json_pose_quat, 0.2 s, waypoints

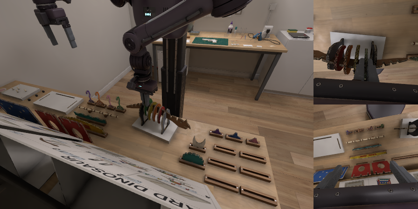R 413 -304 424, 0 0 -100, 0 100 0, 110. L 362 34 170, 0 0 -100, -7 -100 0, 6. Base. Camera 798 323 586, -68 -36 -64, -43 90 -5
{"right": {"position": [0.413, -0.304, 0.424], "rotation": [0.001, 0.000, -1.000, -0.001], "gripper": 0.110}, "left": {"position": [0.362, 0.034, 0.170], "rotation": [0.001, -0.999, 0.033, -0.001], "gripper": 0.006}, "base": [0.000, 0.000, 0.000]}

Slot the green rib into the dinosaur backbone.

{"right": {"rotation": [0.000, 0.000, -1.000, -0.001]}, "left": {"position": [0.362, 0.033, 0.161], "rotation": [0.003, -1.000, 0.031, 0.000], "gripper": 0.000}}
